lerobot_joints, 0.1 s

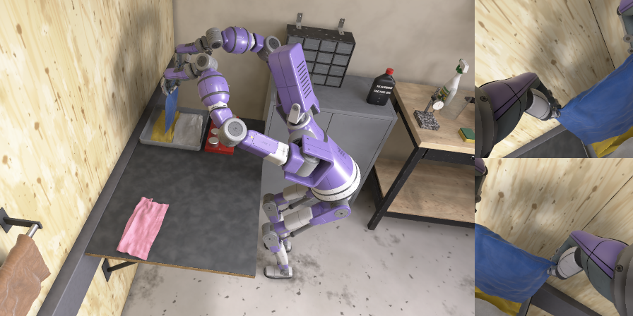R joints -6 141 58 78 94 -55 39, 672 -230 1196, 32 -1 -95, 95 -1 32, 0, tips 15 38 125, 23 49 125, 4 48 126, -12 47 122. L joints 139 4 -60 63 44 -90 48, 673 -31 1194, 32 -1 -95, -95 2 -32, 0, tips 14 -38 125, 22 -50 125, 4 -51 126, -12 -47 122. Torso joints 319. Base. Camera 358 1168 1980, -1 -73 -69, -99 -8 9
{"right_j1.pos": -5.9, "right_j2.pos": 141.3, "right_j3.pos": 57.9, "right_j4.pos": 77.6, "right_j5.pos": 93.6, "right_j6.pos": -55.4, "right_j7.pos": 39.4, "right_grip.pos": 0, "right_thumb_x.pos": 15.3, "right_thumb_y.pos": 38.4, "right_thumb_z.pos": 124.8, "right_index_x.pos": 22.9, "right_index_y.pos": 49.2, "right_index_z.pos": 125.4, "right_middle_x.pos": 4.4, "right_middle_y.pos": 47.7, "right_middle_z.pos": 125.9, "right_ring_x.pos": -12.3, "right_ring_y.pos": 46.7, "right_ring_z.pos": 122.0, "left_j1.pos": 139.5, "left_j2.pos": 3.7, "left_j3.pos": -60.4, "left_j4.pos": 63.0, "left_j5.pos": 44.3, "left_j6.pos": -90.4, "left_j7.pos": 47.6, "left_grip.pos": 0, "left_thumb_x.pos": 14.3, "left_thumb_y.pos": -38.1, "left_thumb_z.pos": 125.4, "left_index_x.pos": 22.4, "left_index_y.pos": -49.5, "left_index_z.pos": 125.4, "left_middle_x.pos": 4.4, "left_middle_y.pos": -50.5, "left_middle_z.pos": 126.2, "left_ring_x.pos": -12.2, "left_ring_y.pos": -47.1, "left_ring_z.pos": 121.9, "t1.pos": 318.9, "forward.pos": 0.0, "left.pos": 0.0, "turn_left.pos": 0.0}

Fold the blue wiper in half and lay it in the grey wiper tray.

{"right_j1.pos": -2.9, "right_j2.pos": 138.5, "right_j3.pos": 57.3, "right_j4.pos": 82.4, "right_j5.pos": 94.1, "right_j6.pos": -58.1, "right_j7.pos": 40.5, "right_grip.pos": 0, "right_thumb_x.pos": 16.1, "right_thumb_y.pos": 54.6, "right_thumb_z.pos": 119.2, "right_index_x.pos": 20.3, "right_index_y.pos": 38.9, "right_index_z.pos": 121.5, "right_middle_x.pos": 4.1, "right_middle_y.pos": 42.4, "right_middle_z.pos": 123.6, "right_ring_x.pos": -12.4, "right_ring_y.pos": 46.6, "right_ring_z.pos": 122.0, "left_j1.pos": 139.0, "left_j2.pos": 4.1, "left_j3.pos": -59.7, "left_j4.pos": 67.4, "left_j5.pos": 45.4, "left_j6.pos": -95.0, "left_j7.pos": 49.9, "left_grip.pos": 0, "left_thumb_x.pos": 17.0, "left_thumb_y.pos": -58.0, "left_thumb_z.pos": 118.1, "left_index_x.pos": 20.4, "left_index_y.pos": -40.1, "left_index_z.pos": 121.2, "left_middle_x.pos": 4.9, "left_middle_y.pos": -44.3, "left_middle_z.pos": 122.7, "left_ring_x.pos": -12.2, "left_ring_y.pos": -47.1, "left_ring_z.pos": 121.9, "t1.pos": 318.9, "forward.pos": -0.1, "left.pos": 0.2, "turn_left.pos": 0.0}
